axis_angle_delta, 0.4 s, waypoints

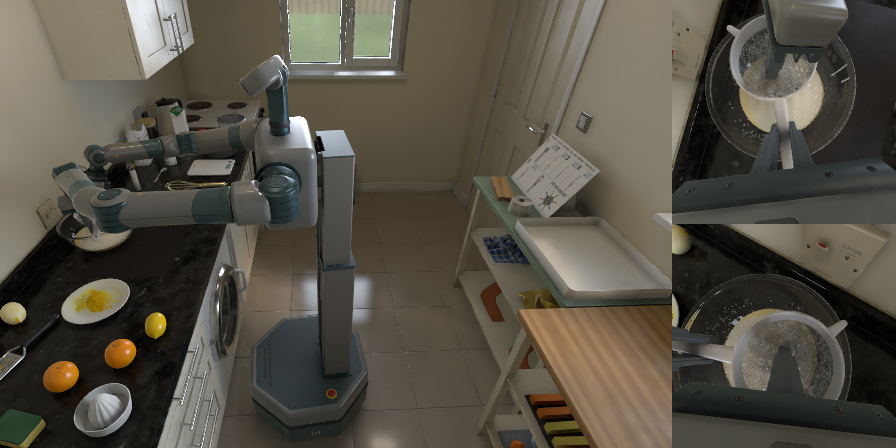R 789 -225 78, 22 25 -94, 34 -93 -16, 0. L 743 -114 115, 8 -24 -97, -95 -31 0, 19. Base. Camera 71 1130 950, -14 -80 -58, -99 16 2

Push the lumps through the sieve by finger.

right position: -0.1 0.8 -0.2; rotation: 0.69 -0.71 0.16 0.7
left position: 0.1 -0.2 0.1; rotation: -0.50 -0.48 -0.72 0.7; gripper: 1.0
base: 0.0 0.0 0.0
